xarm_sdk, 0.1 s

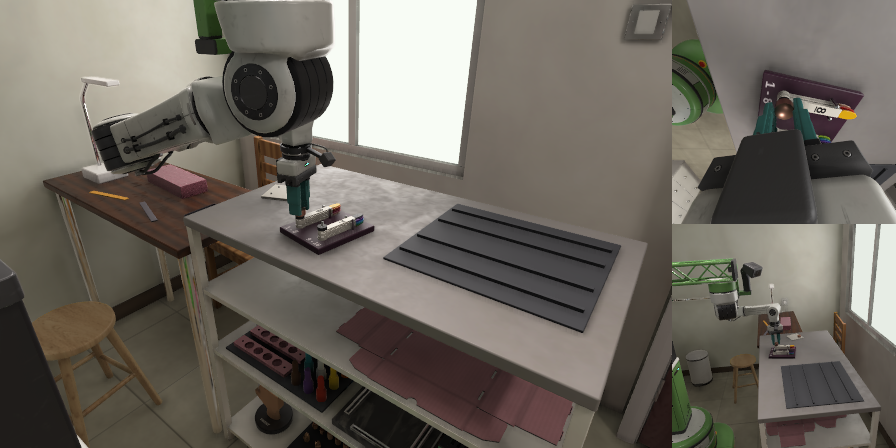R 595 227 917, 0 0 -100, 98 21 0, 27. Base. Camera -81 -412 1321, 71 56 -44, 61 -79 -1
arm.set_servo_cartesian([595.4, 227.5, 916.5, 179.8, 0.0, 102.2])
arm.set_gripper_position(243)
base.move(0.0, 0.0, 0.0)

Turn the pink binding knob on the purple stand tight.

arm.set_servo_cartesian([595.6, 227.6, 917.2, 179.7, 0.0, 100.9])
arm.set_gripper_position(332)
base.move(-0.1, 0.0, 0.0)
